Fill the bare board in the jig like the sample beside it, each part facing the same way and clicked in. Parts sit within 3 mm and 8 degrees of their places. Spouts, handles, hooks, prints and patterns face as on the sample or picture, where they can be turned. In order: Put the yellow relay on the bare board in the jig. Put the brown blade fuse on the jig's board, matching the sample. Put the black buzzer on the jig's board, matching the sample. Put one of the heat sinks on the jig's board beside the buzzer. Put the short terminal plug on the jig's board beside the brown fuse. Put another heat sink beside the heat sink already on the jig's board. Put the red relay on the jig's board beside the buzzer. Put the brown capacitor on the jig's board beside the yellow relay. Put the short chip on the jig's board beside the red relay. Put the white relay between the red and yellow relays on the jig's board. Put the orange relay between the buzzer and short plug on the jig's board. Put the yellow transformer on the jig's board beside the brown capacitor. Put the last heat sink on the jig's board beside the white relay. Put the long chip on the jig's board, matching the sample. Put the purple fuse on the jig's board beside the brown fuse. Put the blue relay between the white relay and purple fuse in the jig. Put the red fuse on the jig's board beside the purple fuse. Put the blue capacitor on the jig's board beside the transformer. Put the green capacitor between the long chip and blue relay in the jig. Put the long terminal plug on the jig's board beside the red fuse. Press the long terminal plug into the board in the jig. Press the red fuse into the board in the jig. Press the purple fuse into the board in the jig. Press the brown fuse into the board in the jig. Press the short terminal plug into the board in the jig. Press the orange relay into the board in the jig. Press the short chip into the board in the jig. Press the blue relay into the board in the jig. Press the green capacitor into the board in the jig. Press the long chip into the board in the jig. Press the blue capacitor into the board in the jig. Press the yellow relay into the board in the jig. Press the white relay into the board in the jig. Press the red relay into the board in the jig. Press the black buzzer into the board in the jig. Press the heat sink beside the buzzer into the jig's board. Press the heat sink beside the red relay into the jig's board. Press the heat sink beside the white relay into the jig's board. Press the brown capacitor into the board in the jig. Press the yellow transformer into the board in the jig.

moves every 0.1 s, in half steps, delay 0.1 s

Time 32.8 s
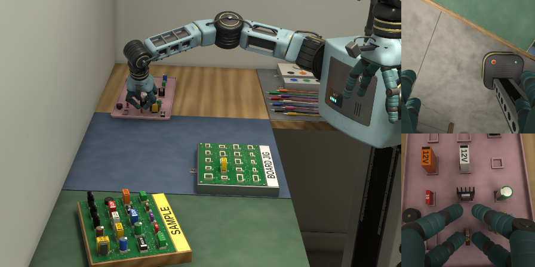C523 R457673715503587549600500494011t519486631i519513631m481513631r481487631e523611720 L585594523500600500456500590112t519566631i519434631m481434631r481566631e648575547

Rt500499500
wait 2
Rt500506500i500495500m500495500r500505500
Rt500505500
Rt500506500i500495500m500495500r500506500
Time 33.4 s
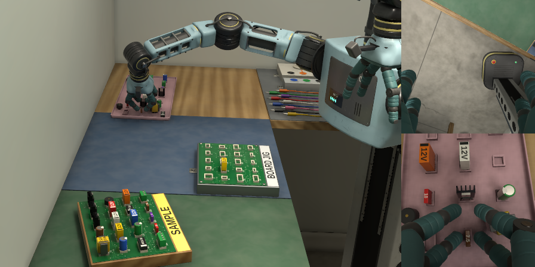C523 R457674715503587549600500494011t519486631i519514631m481514631r481486631e523612720 L585594523500600500456500590112t519566631i519434631m481434631r481566631e648575547

Rt500506500i500495500m500495500r500506500
Rt500506500i500495500m500495500r500506500
Rt500502500i500497500m500499500r500502500
Rt500504497i500493496m500492496r500509495
